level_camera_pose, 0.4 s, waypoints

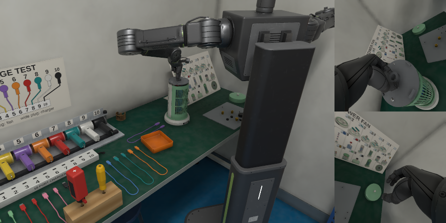R 495 470 1540, 1 100 -3, -37 3 93, 28, tips 13 19 104, 20 59 105, 5 60 105, -8 34 55, -19 34 49. L 74 519 1345, 2 100 1, -27 1 -96, 14, tips 13 -19 105, 13 -54 106, 6 -37 56, -9 -35 49, -19 -34 45. Base. Camera 1582, 1 48 88, 100 -2 0
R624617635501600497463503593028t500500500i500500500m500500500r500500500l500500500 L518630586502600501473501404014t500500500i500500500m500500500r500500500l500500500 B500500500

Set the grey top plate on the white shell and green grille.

L518631586502600501473501404000t501493499i501507498r500500499
